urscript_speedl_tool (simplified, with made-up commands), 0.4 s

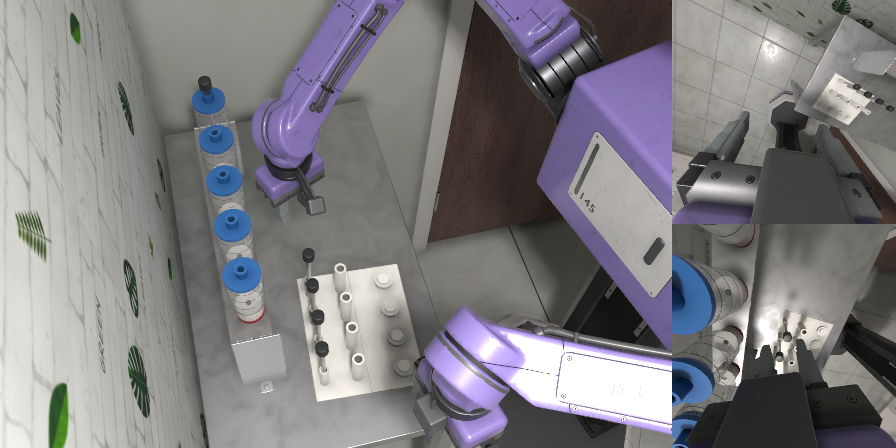R -72 1000 663, -1 100 4, 79 -2 61, 35. L 125 836 256, 0 100 0, -44 0 90, 94. Base. Camera 2020, 0 85 53, 100 0 0

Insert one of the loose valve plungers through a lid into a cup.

right: speedl(in_tool([-0.051, 0.005, 0.131, 0.04, -0.05, -0.24]), a=5)
right: rq_move(161)
left: speedl(in_tool([0.000, 0.000, 0.000, 0.00, 0.00, 0.00]), a=5)
left: rq_move(0)
set_base([0.000, 0.000, 0.000])
